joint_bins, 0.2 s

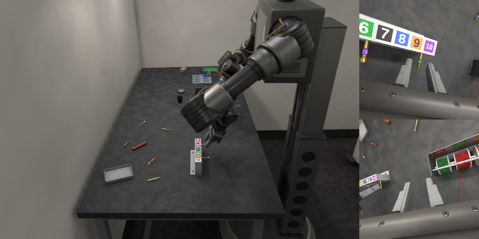R joints 10 42 -49 138 -47 -66 -63, 334 -146 142, 48 36 -80, 7 -93 -37, 30. L joints 60 28 -121 122 -25 -64 -25, 349 108 67, 39 -26 -88, 6 -95 31, 30. Torso joints 889. Base. Camera 321 1231 835, 12 -86 -50, -99 -11 -4

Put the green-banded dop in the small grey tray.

128 128 128 128 128 128 129 69 126 127 127 122 136 131 120 69 128 128 128 128
